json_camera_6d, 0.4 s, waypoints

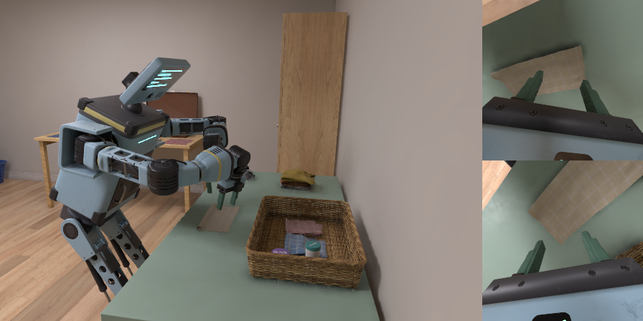R -59 173 1378, -23 90 36, 64 -14 76, 68. L -113 127 1564, 7 98 16, 65 -17 74, 68. Base. Camera 622, 1 -97 -25
{"right": {"position": [-0.059, 0.173, 1.378], "rotation": [-0.735, -0.404, 0.545, 0.637, -0.137, 0.758], "gripper": 0.068}, "left": {"position": [-0.113, 0.127, 1.564], "rotation": [-0.754, -0.051, 0.655, 0.653, -0.166, 0.739], "gripper": 0.068}, "base": [0.000, 0.000, 0.000]}

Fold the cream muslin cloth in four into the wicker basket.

{"right": {"position": [-0.045, 0.203, 1.476], "rotation": [-0.937, -0.328, 0.122, 0.207, -0.236, 0.949], "gripper": 0.068}, "left": {"position": [-0.155, 0.196, 1.505], "rotation": [-0.961, 0.106, 0.256, 0.226, -0.238, 0.945], "gripper": 0.068}, "base": [0.000, 0.000, 0.000]}
